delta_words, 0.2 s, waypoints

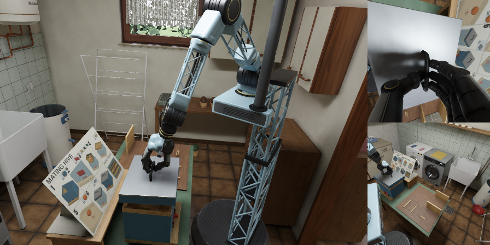R -110 661 864, -33 94 2, -94 -33 6, 6, tips 0 -21 175, 30 8 178, 0 9 177, -30 9 178. Camera 1012, 2 45 89, 100 -6 0

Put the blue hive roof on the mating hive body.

R down 9 near 14 tipaway 0 close 6t500523490i500486494m500489495r500488495
